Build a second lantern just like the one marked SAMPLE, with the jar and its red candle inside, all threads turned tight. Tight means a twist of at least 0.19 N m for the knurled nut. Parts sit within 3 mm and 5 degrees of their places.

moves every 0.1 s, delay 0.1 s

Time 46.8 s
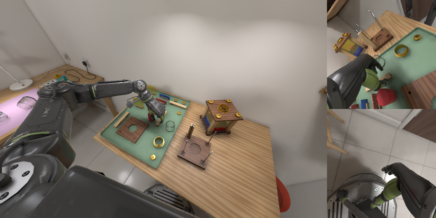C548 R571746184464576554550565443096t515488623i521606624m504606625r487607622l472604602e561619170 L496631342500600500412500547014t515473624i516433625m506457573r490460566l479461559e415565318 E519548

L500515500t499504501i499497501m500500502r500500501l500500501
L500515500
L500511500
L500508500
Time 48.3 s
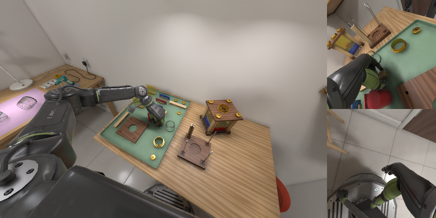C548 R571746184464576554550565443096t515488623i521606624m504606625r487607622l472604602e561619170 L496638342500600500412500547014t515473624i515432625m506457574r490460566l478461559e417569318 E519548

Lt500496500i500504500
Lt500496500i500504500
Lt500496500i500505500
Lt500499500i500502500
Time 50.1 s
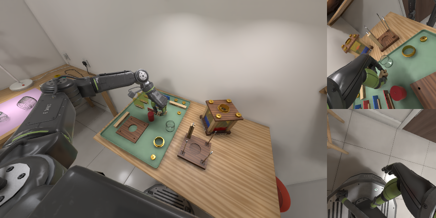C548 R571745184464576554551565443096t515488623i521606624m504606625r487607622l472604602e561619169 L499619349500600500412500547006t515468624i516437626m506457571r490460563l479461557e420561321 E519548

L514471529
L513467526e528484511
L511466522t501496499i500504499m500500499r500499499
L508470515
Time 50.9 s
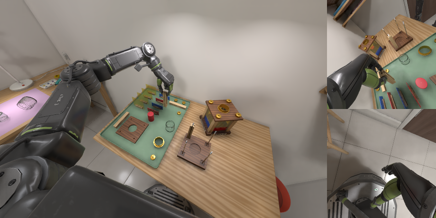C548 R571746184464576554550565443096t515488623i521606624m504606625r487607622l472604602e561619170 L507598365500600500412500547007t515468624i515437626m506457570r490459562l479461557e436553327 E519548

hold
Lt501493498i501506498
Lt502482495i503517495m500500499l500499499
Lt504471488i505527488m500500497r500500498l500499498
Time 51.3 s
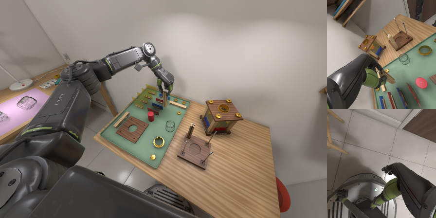C548 R571746184464576554550565443096t515488623i521606624m504606625r487607622l472604602e561619170 L507598365500600500412500547006t515468624i515437626m506457570r490459562l479461557e436553327 E519548

Lt505465484i507533484r500500497l501499498
Li506533483m500500497l501499498
Lm500500497r500499497l500499498
L500498498m500500497l500500498
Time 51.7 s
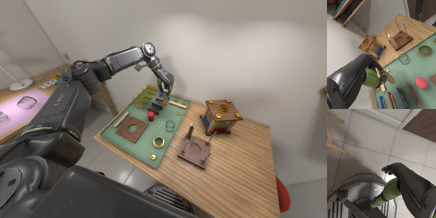C548 R571746184464576554550565443096t515488623i521606624m504606625r487607622l472604602e561619170 L507598365500600500412500547004t515466624i515438625m506457568r490459560l479460554e436553327 E519548

L505493492m500500497r500499498l500500498
L511487483499500500500
L517480473498500501500t504467484m500499498r499499498l500499499
L521476465498500501500e499486499
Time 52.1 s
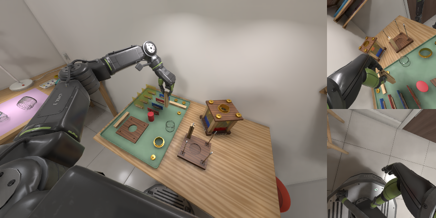C548 R571746184464576554550565443096t515488623i521606624m504606625r487607622l472604602e561619169 L510596362500600499412500547004t516466624i516438625m506456564r490458557l479459552e435552327 E519548

L523473460498500500500
L521474459497500500500
L520476458497500500500
L518478457497500501500
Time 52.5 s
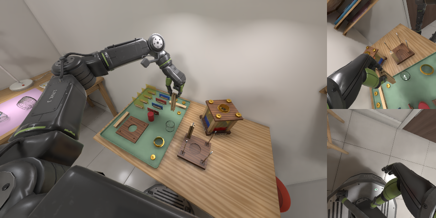C548 R571745184464576554550565443096t515488623i521606624m504606625r487607622l472604602e561619169 L519585345499600496412501547004t515466624i516438625m506455563r490457556l478458551e435546327 E519548

L515478455497500501500e502485499
L513478454497500500500e501484498
L511481453497500500500e501486498
L509484452496500501500e502488498
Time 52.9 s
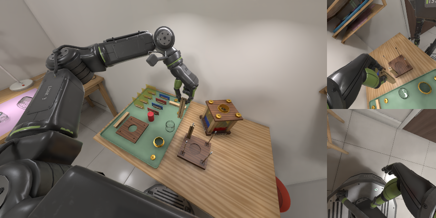C548 R571746184464576554550565443096t515488623i521606624m504606625r487607622l472604602e561619170 L526576326498600493412502547004t515466624i516438625m506455563r490457556l478458551e436540326 E519548

L505487451496500501500e501490498
L502492452497500500500e500492498
L501499464497500500500e499495499
L500504479
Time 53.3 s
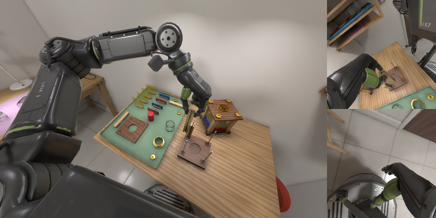C548 R571745184464576554551565443096t515488623i521606624m504606625r487607622l472604602e561619169 L528570304497599488412503547004t515466624i516438625m506455563r490457556l478458551e436535326 E519548

L500504491
hold
hold
hold
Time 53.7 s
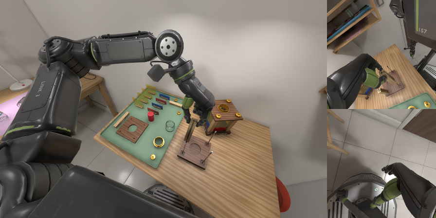C548 R571745184464576554550565443096t515488623i521606624m504606625r487607622l472604602e561619170 L528572298496599486412503547004t515466624i516438625m506455563r490457556l478458551e436535325 E519548

hold
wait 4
L500502501499501499500
L500504501499503499500
L500505501
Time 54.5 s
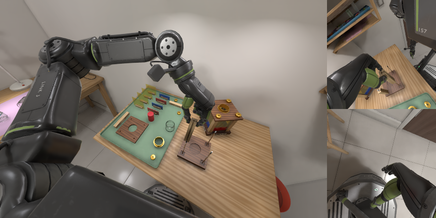C548 R571746184464576554550565443096t515488623i521606624m504606625r487607622l472604602e561619170 L528572298497599486412504547004t515466624i516438625m506455563r490457556l478458551e436536326 E519548

L500504501
L500504500
L499504500
L499504500
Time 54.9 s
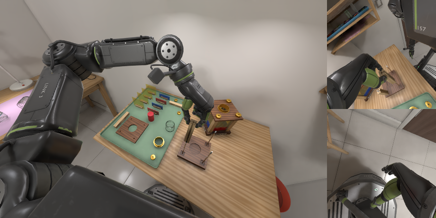C548 R571746184464576554550565443096t515488623i521606624m504606625r487607622l472604602e561619169 L529574298497599485413505549004t515466624i516438625m506455563r490457556l478458551e437537326 E519548

L500503500
hold
hold
hold
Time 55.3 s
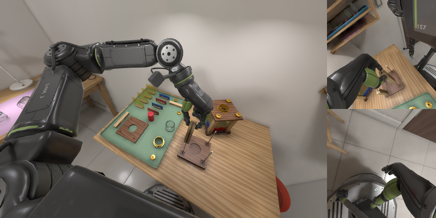C548 R571746184464576554550565443096t515488623i521606624m504606625r487607622l472604602e561619170 L529576298497599486413504549004t515466624i516438625m506455563r490457556l478458551e437538326 E519548

L499502500
L499504500
hold
L500500501
hold
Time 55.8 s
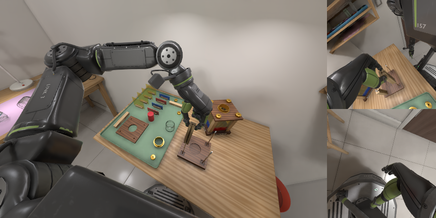C548 R571745184464576554550565443096t515488623i521606624m504606625r487607622l472604602e561619170 L529577298497599486413504549004t515466624i516438625m506455563r490457556l478458551e437539326 E519548

hold
L500514500
L500531500
L499544500e499520502
L499550500e499522502
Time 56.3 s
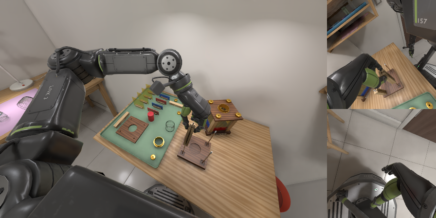C548 R571746184464576554550565443096t515488623i521606624m504606625r487607622l472604602e561619170 L529584298497599486413504549004t515466624i516438625m506455563r490457556l478458551e436542327 E519548

L499549500500501500500e501524502
L500542500500503500500e503522503
L500527500500506499500e506516502
L500513500500509499500
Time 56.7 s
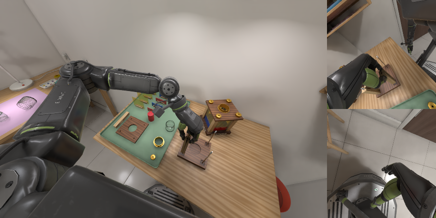C548 R571745184464576554551565443096t515488623i521606624m504606625r487607622l472604602e561619169 L529604298496599485414504551004t515466624i516438625m506455563r490457556l478458551e437552328 E519548

L500506500500509500500
L500504500500508500500t503475490i505526489
Lt501491497i501509497
Lt500501500i500499500
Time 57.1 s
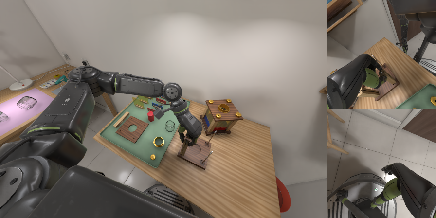C548 R571745184464576554550565443096t515488623i521606624m504606625r487607622l472604602e561619169 L529609298495599486421505561004t515466624i515438625m506455563r490457556l478458551e440556328 E519548

Lt500503500i500497500
Lt500505500i500496500
Lt500515500i500487500m500499504r500500503l501502502
Lt500513500i500489500m500501504r500501504l500501503
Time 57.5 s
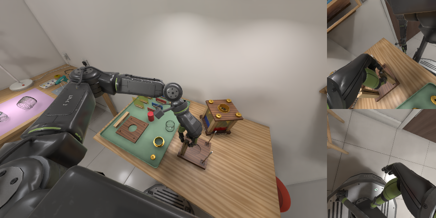C548 R571745184464576554550565443096t515488623i521606624m504606625r487607622l472604602e561619169 L529609298495599486422505562009t515469624i515435626m506455563r490457556l478458551e440556328 E519548

Lt500508500i500494500m500500506r500502507l501502506
Lm500500506
Lm500500506r500500503l500500503
Lm500501505r500500502l500500502
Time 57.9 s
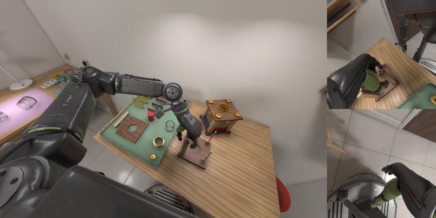C548 R571745184464576554550565443096t515488623i521606624m504606625r487607622l472604602e561619169 L529609298495599486422505562026t515481624i515425626m506456569r490459563l479461557e440556328 E519548

Lr500500502l500500502
hold
hold
Lr500501501
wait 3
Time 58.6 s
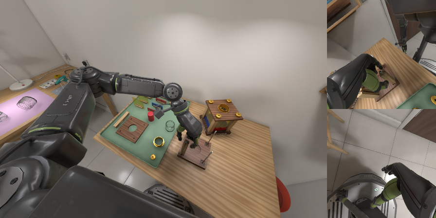C548 R571745184464576554550565443096t515488623i521606624m504606625r487607622l472604602e561619169 L529609298495599486422505562025t515481624i515425626m506457574r490460566l478461559e440556328 E519548

L500500500500518500500
L500500499500535500500
L502500498500542500500e543505503
L502500499500542500500
